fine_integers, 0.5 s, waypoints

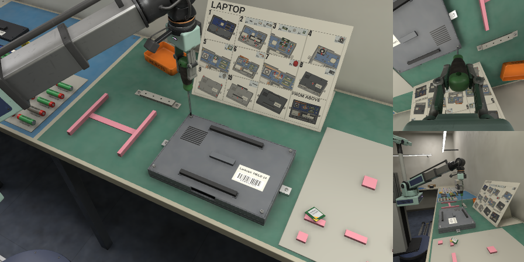R 602 -433 206, 0 0 -100, 36 93 0, 31. Base. Camera -59 -847 820, 58 35 -74, 46 -88 -6
60168,-43273,20595,-5812,-30865,-7,3087,0,0,0

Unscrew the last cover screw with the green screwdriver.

60135,-43764,20667,-24363,-19822,-5,2169,3,-20,-1
